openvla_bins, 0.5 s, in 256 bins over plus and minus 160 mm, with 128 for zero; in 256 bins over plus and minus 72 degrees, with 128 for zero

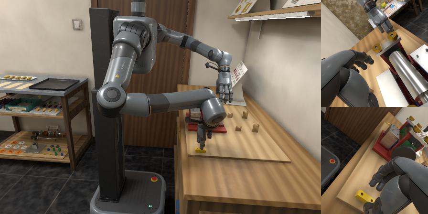R 178 156 911, -3 93 38, 12 -37 92, 33, tips 17 21 123, 26 70 124, 6 72 124, -13 40 66. L 328 -55 1155, -5 93 37, 2 -37 93, 96, tips 17 21 117, 30 -114 118, 6 -116 120, -19 -115 116. Base. Camera 1283, 4 -93 -37

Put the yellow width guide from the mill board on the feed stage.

128 128 128 128 128 128 89 128 128 129 128 130 128 128 128 128 128 128 128 118 65 208 128 116 122 255 128 128 128 128 128 128 128 128 128 128 128 128 128 128 128
